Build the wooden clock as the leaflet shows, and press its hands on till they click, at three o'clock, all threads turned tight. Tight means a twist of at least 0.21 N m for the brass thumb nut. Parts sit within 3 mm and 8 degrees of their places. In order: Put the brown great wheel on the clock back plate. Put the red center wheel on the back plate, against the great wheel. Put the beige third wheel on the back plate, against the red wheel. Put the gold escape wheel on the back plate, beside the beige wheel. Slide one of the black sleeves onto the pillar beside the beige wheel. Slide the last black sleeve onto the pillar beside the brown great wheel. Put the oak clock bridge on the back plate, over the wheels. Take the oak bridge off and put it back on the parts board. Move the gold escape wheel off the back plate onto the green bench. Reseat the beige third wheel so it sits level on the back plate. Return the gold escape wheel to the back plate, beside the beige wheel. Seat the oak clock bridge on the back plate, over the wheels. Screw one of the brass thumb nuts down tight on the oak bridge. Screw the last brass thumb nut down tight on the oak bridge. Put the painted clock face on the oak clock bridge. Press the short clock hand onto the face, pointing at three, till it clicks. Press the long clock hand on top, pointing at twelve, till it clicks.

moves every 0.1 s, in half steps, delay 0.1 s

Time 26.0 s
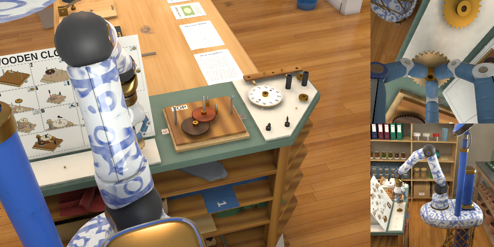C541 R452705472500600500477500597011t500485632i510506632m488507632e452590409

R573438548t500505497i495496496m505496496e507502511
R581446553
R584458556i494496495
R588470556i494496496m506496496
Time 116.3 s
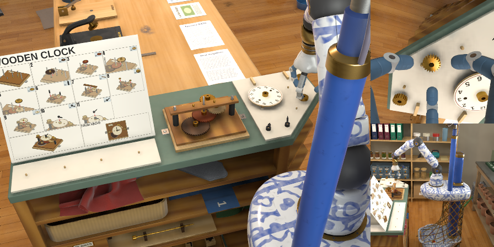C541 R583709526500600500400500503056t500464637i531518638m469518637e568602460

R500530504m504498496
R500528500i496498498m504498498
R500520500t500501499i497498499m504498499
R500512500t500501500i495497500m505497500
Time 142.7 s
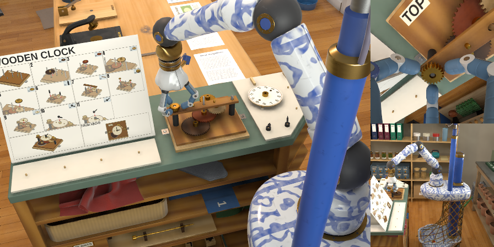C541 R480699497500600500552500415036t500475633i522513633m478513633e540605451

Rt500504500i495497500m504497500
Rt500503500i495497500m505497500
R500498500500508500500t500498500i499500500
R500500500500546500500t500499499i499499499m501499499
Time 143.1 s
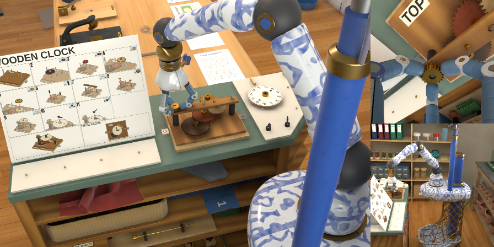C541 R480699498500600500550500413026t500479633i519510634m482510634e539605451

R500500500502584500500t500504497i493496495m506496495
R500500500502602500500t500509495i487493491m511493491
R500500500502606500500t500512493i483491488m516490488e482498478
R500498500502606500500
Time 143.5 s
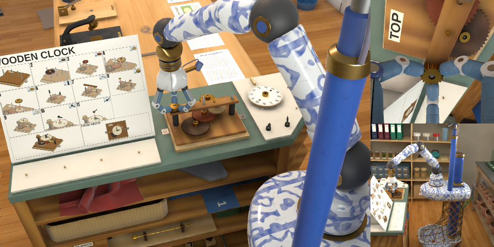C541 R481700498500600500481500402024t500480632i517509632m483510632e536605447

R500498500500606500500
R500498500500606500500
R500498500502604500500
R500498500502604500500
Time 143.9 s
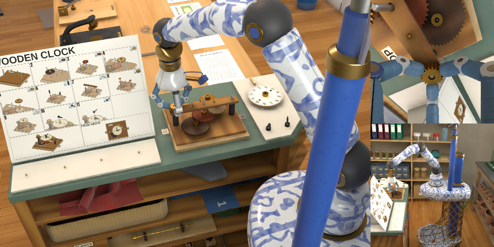C541 R480700498500600500416500445024t500480632i517509632m483510632e533605444

R500498500502606500500e482502480
R500498498502606500500
R500498498502606500500
R502498498500606500500
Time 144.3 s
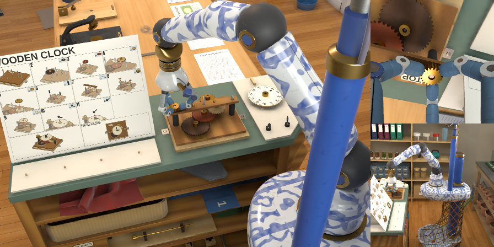C541 R480700498501600500403500522024t500480632i517509632m483510632e530605440

R502498498500602500500
R500498498502592500500e482504482
R500498498502580500500
R500498498502574500500i483495490
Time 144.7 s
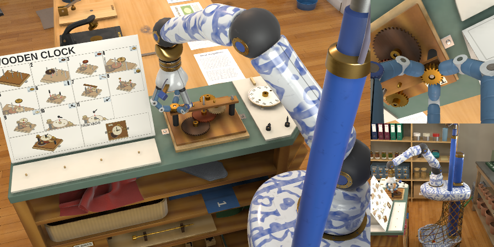C541 R480700498500600500440500580024t500480632i519506632m485514632e526606437

R500498498500572500500i482497490m513486489
R502498498500572500500i482499490m512484488
R502498498500570500500
R502498498502554500500i481500490m511481488
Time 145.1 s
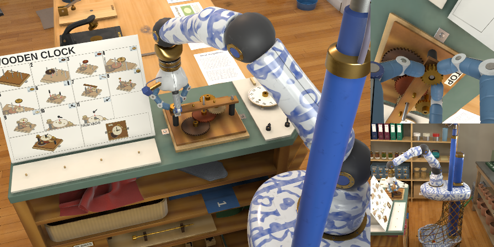C541 R480700498500600500489500599024t500480632i519505632m487516632e524607435

R502498498502534500500
R502498498500526500500i481502490m509479488
R504498498500526500500e493506493
R504498498500526500500i481503491m508476488
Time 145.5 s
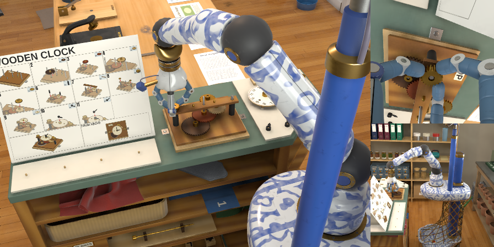C541 R480699498500600500511500599024t500480632i518504632m487518632e522608434

R502498498500490500500
Ri481505491m507475487
hold
hold
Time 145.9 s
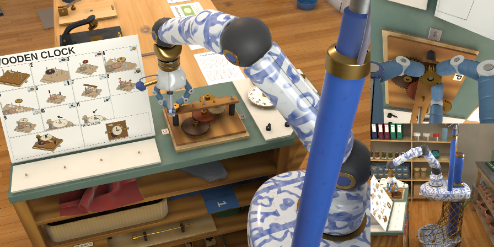C541 R479699498500600500507500600023t500480632i515506632m485517633e522608434

Ri484504491m509475486
R504500496500506500500t500511493i488499493
R504500496500514500500
R504500496500520500500i491496494
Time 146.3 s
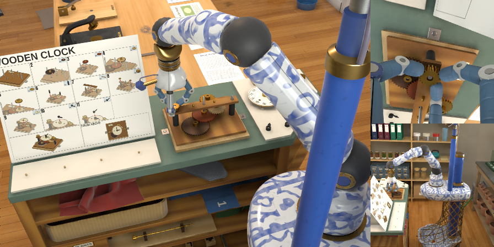C541 R480699498500600500512500599024t500479632i511513631m485516633e522609434

R504500496500524500500
R502500496500520500500
R503500494500510500500
R501500494498504500500
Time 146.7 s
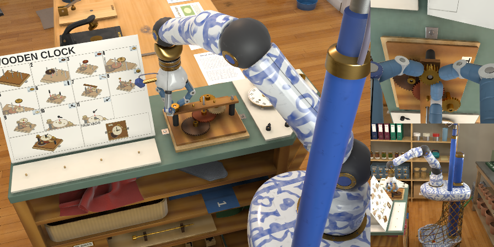C541 R480699498500600501524499597023t500479632i513511631m486515633e522609433

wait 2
Rt500507496i494498497m507488493
R501498494t500501500i499500500m501499500
R501496494t500499500i501500500m499500500
R500494496t500498500i501501500m498500500
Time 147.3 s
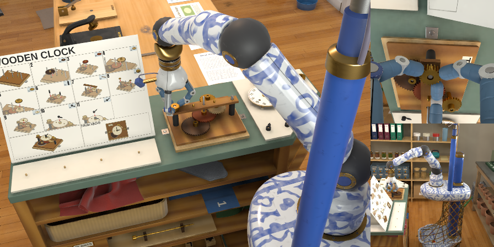C541 R480699498500600500525500597025t500479632i514512632m487517633e522609433

R502482498t500497499i501501499m497500499
R504470498t500496500i501501499m497500499
R511462505t500492500i508503500m492501499
R527462515500498500500i511503501m490501500
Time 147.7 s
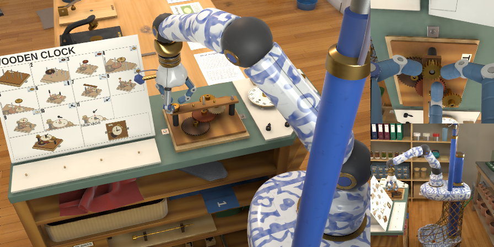C541 R480694498500600500525500597030t500475632i515513631m484517633e524607433

R553476528500496500500m491499500
R578492541500494500500i506501501
R595500551500494500500
R603500555500492498500m499499500
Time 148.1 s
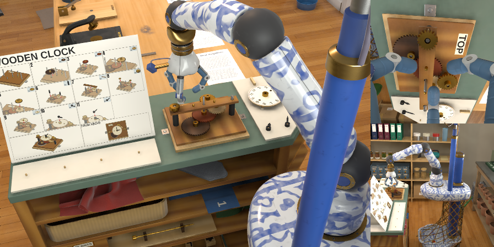C541 R494690505500600500522500598045t500469632i526515632m474516632e531603436

R607500556500490498500t500500501i501500500
R607502556500490500500
R607506556500492500500
R606508558500492498500
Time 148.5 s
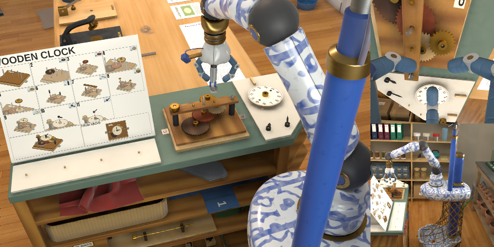C541 R514691516500600500516500599046t500469633i526515633m473516633e537602442

R605514556500490498500e519510544
R603522555500490500500
R603526555500490500500
R603526555500490500500
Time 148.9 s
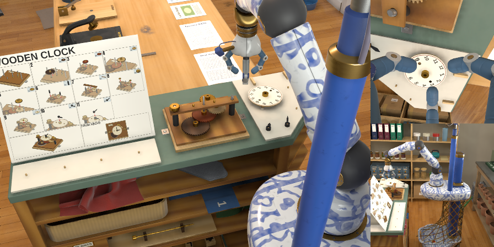C541 R540695530500600500508500600046t500469633i527515633m473516633e544605455

R603524553500492498500
R603524555502492498500
R603524555502492500500
R603526553500492500500
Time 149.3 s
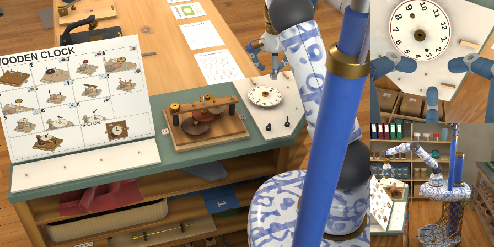C541 R563700542500600500501500600046t500469633i527515633m473516633e553612468

R595528551500494500500
R584528545502496500500e539546547
R561526533
R534524518502498498500
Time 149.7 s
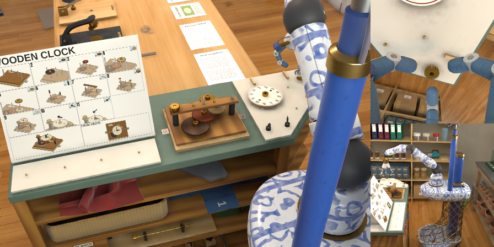C541 R583706553500600499497501600046t500469633i527515633m473516633e562622478

R513514507
hold
hold
hold
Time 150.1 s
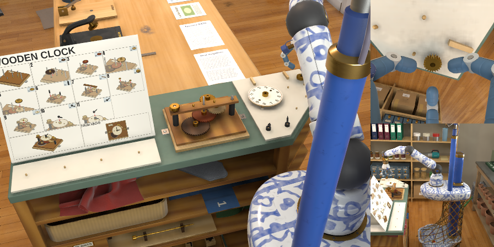C541 R586709555500600500496500600046t500469633i527515633m473516633e563623480

R500500500
R502508502t500504500i496497500m504497500
R504522502
R504530502i496498500m504497500
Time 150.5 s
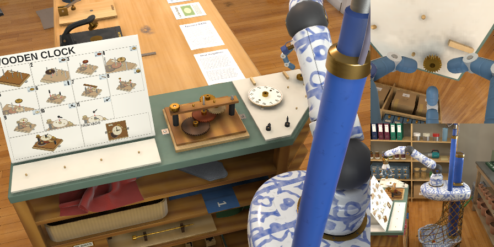C541 R586711555500600500496500600040t500472633i524514633m476514633e563624480

R502530502t500505500i496498500m504498500
R500524502t500505500i496498500m504498500
R500518500i496498500m504498500
Rt500503500i496498500m504498500
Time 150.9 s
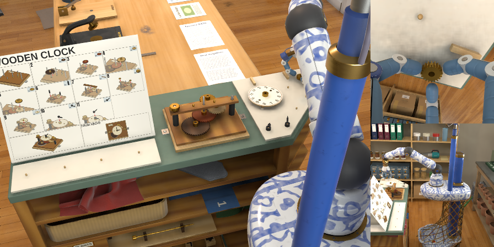C541 R587717555500600500496500600030t500477633i520511633m480511633e564627482

R500502500t500503500i496498500m504498500
R500500500t500503500i498499500m502499500
Rt500501498i497498498m503498498
Rt500503496i493496495m507496495
Rt500506495i489494493m511494493
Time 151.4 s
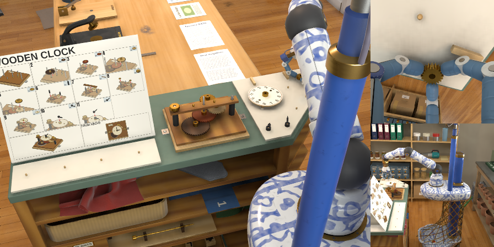C541 R587717555500600500496500600027t500478633i518510633m482510633e563627482

Rt500507496
hold
R500492500
R500482500
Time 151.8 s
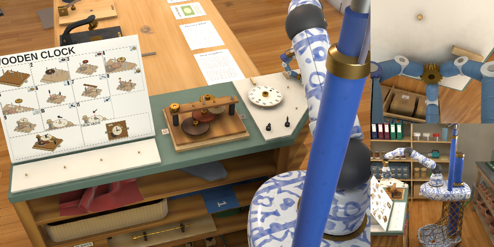C541 R587717555500600500496500600024t500479631i517510632m483510632e563627482

R496468498500490500500m509494495
R491452493500474500500
R476450481500454500500
R457460467498436500500
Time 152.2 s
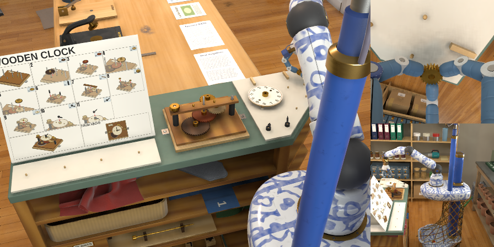C541 R586711555501600500487500599024t500479632i517510632m483510632e564623480

R444472456498422500500
R439478453498414502500
R439480455498408502500e486458458
R440482457498406500500e488464460
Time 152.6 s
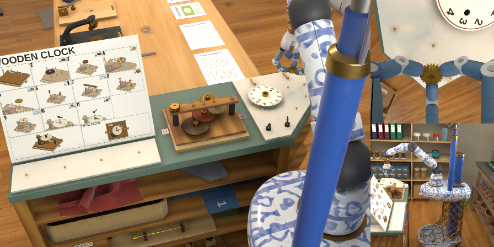C541 R573703545500600501429500571024t500479632i517510632m483510632e560610468

R442484458498408500500
R446482460498408500500
R446482460498408500500
R446484460498408500500
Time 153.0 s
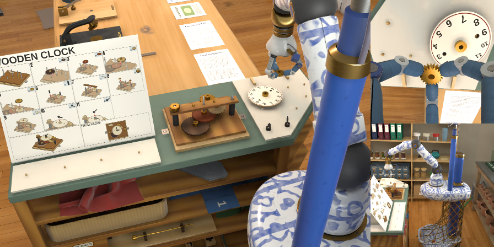C541 R562700537500600501401500516024t500479632i517510632m483510632e560604461

R448484460498408500500
R446484460498408502500
R444484460498408502500
R444482460498408500500
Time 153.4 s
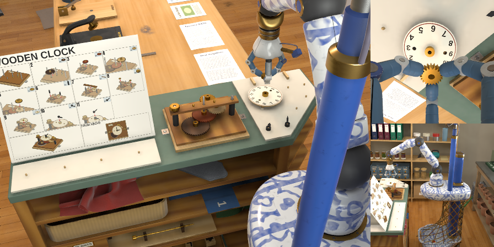C541 R548696527500600501419500441024t500479632i517510632m483510632e562598453

R442482458498408500500
R438482455498408500500
R435480453498408500500
R431480448498414500500
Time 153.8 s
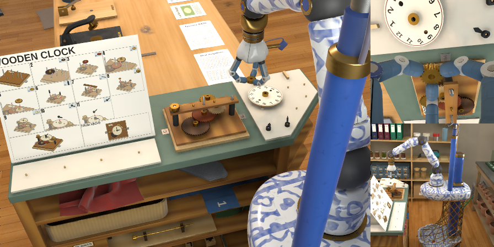C541 R537693518501600501469501405024t500479632i517510632m483510632e562596448

R438484455498432500500
R455494467498456502500
R476500481500478502500
R491500493
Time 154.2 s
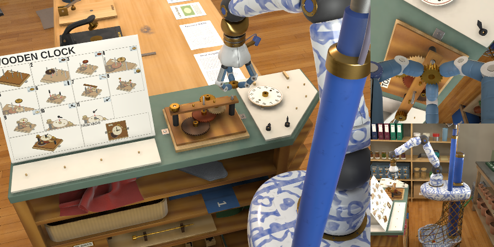C541 R523690508500600500522500402024t500479632i517510632m483510632e561594444

Rt500506497i491494494m509494493
hold
hold
R502512500e492502501
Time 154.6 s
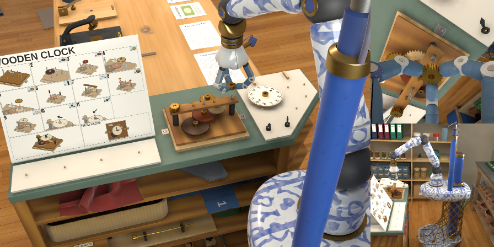C541 R522690508500600500523500403024t500479632i517509632m483509631e561594443

R504522500
R502526500
R502524500
R502520500
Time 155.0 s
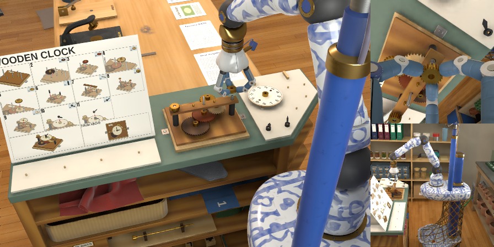C541 R523695508500600500523500403024t500478632i518509632m483509631e560595445

R502516500m508494495
R502514498
R500512500500508500500
R498506500500548500500
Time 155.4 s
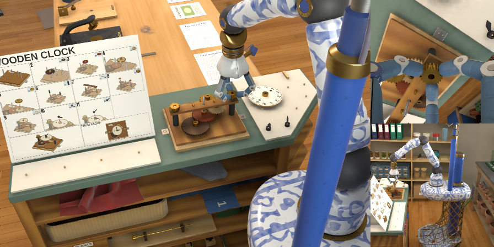C541 R523698508500600500522500402024t500478632i518509631m483509631e559595446

R498502500502594500500
R498502500502614500500
R498502500500618500500
R498502500500618500500i490497494m507493495
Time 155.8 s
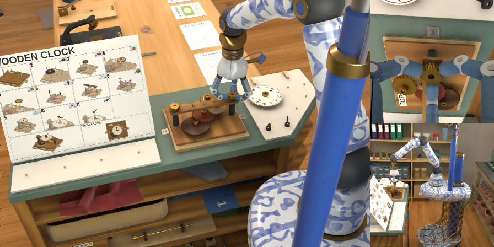C541 R523699508500600501465501406024t500478632i518508631m484509631e557595445

R498502500502618500500
R498502500502618500500
R498500500500618500500e477502489
R498500500500618500500
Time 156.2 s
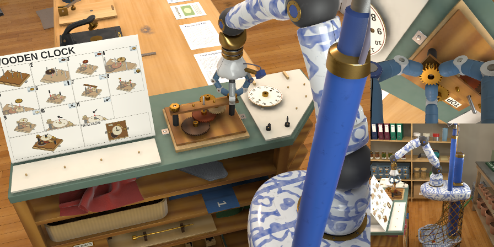C541 R523699508500600501405501469024t500478632i517508631m483509631e554595444

R498502500502620500500
R498502500502618500500
R498502500502616500500
R498502500502618500500
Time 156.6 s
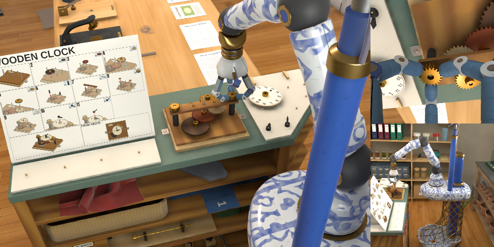C541 R523699508501600500416500555024t500478632i517509631m482508631e549596442

R500500500502620502500
R500500498500618502500e475506489
R498502498500618500500
R498502498502618498500
